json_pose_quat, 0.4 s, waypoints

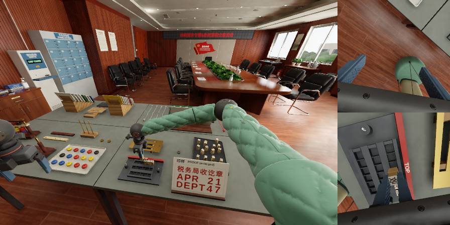R 737 -4 102, -1 -1 -100, 92 -40 0, 15. L 594 432 292, 0 0 -100, 0 -100 0, 110. Camera 152 -20 740, 84 -25 -48, -28 -96 1
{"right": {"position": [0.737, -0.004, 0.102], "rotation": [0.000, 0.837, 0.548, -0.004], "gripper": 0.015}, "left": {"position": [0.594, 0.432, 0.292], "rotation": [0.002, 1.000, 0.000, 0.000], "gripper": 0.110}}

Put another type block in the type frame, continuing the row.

{"right": {"position": [0.737, -0.003, 0.100], "rotation": [0.001, 0.840, 0.543, 0.001], "gripper": 0.000}, "left": {"position": [0.593, 0.432, 0.293], "rotation": [0.001, 1.000, 0.001, 0.000]}}
